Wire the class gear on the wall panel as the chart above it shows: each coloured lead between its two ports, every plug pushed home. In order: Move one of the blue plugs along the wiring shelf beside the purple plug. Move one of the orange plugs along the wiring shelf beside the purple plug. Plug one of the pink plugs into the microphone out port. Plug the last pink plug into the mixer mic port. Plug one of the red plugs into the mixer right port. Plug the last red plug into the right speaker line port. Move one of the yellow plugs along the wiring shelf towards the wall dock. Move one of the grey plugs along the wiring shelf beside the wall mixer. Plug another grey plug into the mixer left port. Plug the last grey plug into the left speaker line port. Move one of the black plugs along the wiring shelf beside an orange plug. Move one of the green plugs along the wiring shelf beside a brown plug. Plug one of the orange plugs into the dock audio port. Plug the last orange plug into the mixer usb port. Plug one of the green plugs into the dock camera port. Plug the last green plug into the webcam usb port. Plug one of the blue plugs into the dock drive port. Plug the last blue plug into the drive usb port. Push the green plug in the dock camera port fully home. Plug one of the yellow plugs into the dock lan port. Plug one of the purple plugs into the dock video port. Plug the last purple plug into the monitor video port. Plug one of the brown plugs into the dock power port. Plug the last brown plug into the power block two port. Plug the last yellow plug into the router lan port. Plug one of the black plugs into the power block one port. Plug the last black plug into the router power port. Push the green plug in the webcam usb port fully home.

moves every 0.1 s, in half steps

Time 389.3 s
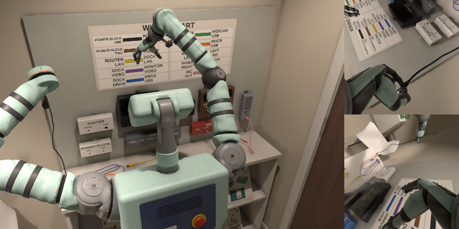C529 R476580517512585552402519492081t513490603i518589604m503590605e542586476 L378592469416539538459500409000t516471590i516454591m505462552e375609377

L519538504
L529546507t501492496i500508494
L545550513499500498500t501490495i499510493
L560550520497498495500t502488494i499511492
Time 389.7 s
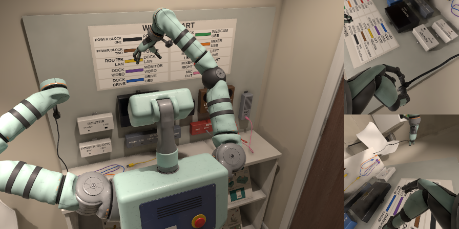C529 R476580516512585552402519492081t513490603i518589604m503590605e542586476 L386604472416540537459500409000t514470590i520455591m505462552e375611377

L567550524497496492500t503487493i498512491
L570550525497494492500t504485492i501514489
L566552522496492491500t503484491i503516488
L561556519496492488500i504515488
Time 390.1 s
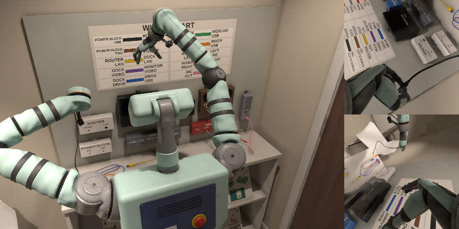C529 R476580517512585552402519492081t513490603i518589604m503590605e542586476 L398615476417545533463500407000t516470590i516454591m505462552e376608390

L559558515495492486500e516486559
L557560516495490486500e520484561
L556562515495488486500
L555562513494486485500
